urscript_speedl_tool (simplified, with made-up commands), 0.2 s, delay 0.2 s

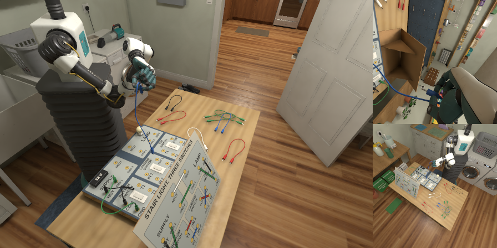R -169 449 685, -25 38 -89, 97 2 -26, 1, tips 19 35 106, 19 56 107, 7 45 62, -10 43 56, -22 42 50. Base. Camera 830, 2 67 74, 100 -3 0

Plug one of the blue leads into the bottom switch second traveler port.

speedl(in_tool([0.016, 0.008, 0.104, 0.33, -0.06, 0.16]), a=5)
rq_move(255)
set_thumb([0.000, 0.000, 0.000])
set_index([0.000, 0.000, 0.000])
set_middle([0.000, 0.000, 0.000])
set_ring([0.000, 0.000, 0.000])
set_little([0.000, 0.000, 0.000])
set_base([0.000, 0.000, 0.00])
